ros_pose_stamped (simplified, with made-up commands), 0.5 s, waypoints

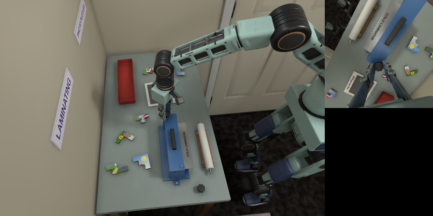R 633 -34 134, 0 0 -100, 63 78 0, 28. Base. Camera 654 500 925, -1 -58 -82, -100 5 -2
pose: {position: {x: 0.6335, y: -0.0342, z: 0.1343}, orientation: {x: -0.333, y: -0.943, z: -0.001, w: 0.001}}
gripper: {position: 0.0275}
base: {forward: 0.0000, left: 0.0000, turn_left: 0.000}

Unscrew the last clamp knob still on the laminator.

pose: {position: {x: 0.6327, y: -0.0339, z: 0.1345}, orientation: {x: 0.209, y: -0.978, z: -0.003, w: -0.004}}
gripper: {position: 0.0163}
base: {forward: -0.0002, left: 0.0001, turn_left: 0.000}
